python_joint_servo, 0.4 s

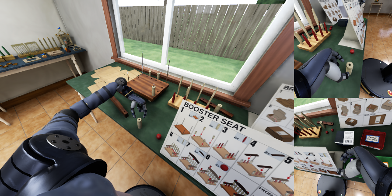R joints 101 104 -90 111 117 -76 44, 375 -398 225, -20 73 -65, 85 -20 -49, 28, tips 15 25 124, 23 68 125, 7 68 126, -10 41 66, -21 39 60. L joints 27 57 -22 95 109 -88 -27, 422 274 84, -47 -30 -83, -52 85 -2, 25, tips 15 -19 124, 15 -75 126, 6 -44 74, -10 -41 66, -21 -39 59. Torso joints 605. Base. Head 31 42. Camera 122 43 563, 64 38 -67, 51 -86 0
right.servo_j([1.765, 1.807, -1.570, 1.939, 2.038, -1.319, 0.767])
right.gripper.move(0.028)
right.move_thumb(0.015, 0.025, 0.124)
right.move_index(0.023, 0.068, 0.125)
right.move_middle(0.007, 0.068, 0.126)
right.move_ring(-0.010, 0.041, 0.066)
right.move_little(-0.021, 0.039, 0.060)
left.servo_j([0.472, 0.995, -0.383, 1.661, 1.907, -1.542, -0.468])
left.gripper.move(0.025)
left.move_thumb(0.015, -0.019, 0.124)
left.move_index(0.015, -0.075, 0.126)
left.move_middle(0.006, -0.044, 0.074)
left.move_ring(-0.010, -0.041, 0.066)
left.move_little(-0.021, -0.039, 0.059)
torso.move(0.605)
base.move(0.000, 0.000, 0.000)
head.move(0.536, 0.729)

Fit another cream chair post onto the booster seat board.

right.gripper.move(0.027)
right.move_little(-0.021, 0.039, 0.059)
left.servo_j([0.371, 1.000, -0.379, 1.709, 1.884, -1.469, -0.497])
left.move_ring(-0.010, -0.040, 0.065)
head.move(0.534, 0.729)
